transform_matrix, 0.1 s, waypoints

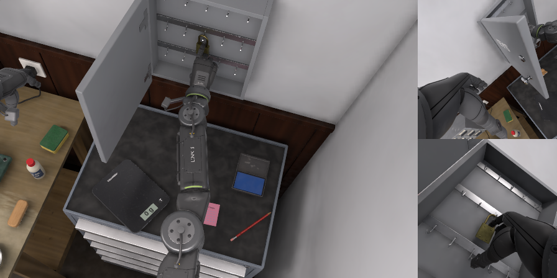R 864 -82 418, 81 15 -56, 57 -3 82, 48, tips 13 2 106, 13 87 104, 5 37 60, -8 34 53, -18 33 48. L 525 220 575, 0 0 -100, -100 0 0, 81, tips 13 10 103, 18 -89 104, 3 -89 105, -11 -90 102, -24 -88 86. Camera 170 -210 1351, 45 4 -89, 26 -96 9
right matrix: -0.104 0.573 0.813 0.864 0.989 -0.030 0.148 -0.082 0.109 0.819 -0.563 0.418; gripper: 0.048; thumb: 0.013 0.002 0.106; index: 0.013 0.087 0.104; middle: 0.005 0.037 0.060; ring: -0.008 0.034 0.053; little: -0.018 0.033 0.048
left matrix: 0.000 -1.000 -0.001 0.525 -1.000 0.000 -0.001 0.220 0.001 0.001 -1.000 0.575; gripper: 0.081; thumb: 0.013 0.010 0.103; index: 0.018 -0.089 0.104; middle: 0.003 -0.089 0.105; ring: -0.011 -0.090 0.102; little: -0.024 -0.088 0.086

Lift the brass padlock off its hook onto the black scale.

right matrix: -0.105 0.569 0.815 0.864 0.988 -0.032 0.149 -0.082 0.111 0.821 -0.559 0.416; gripper: 0.033; index: 0.013 0.080 0.106; ring: -0.008 0.035 0.053
left matrix: 0.000 -1.000 0.000 0.525 -1.000 0.000 -0.001 0.220 0.001 0.000 -1.000 0.575
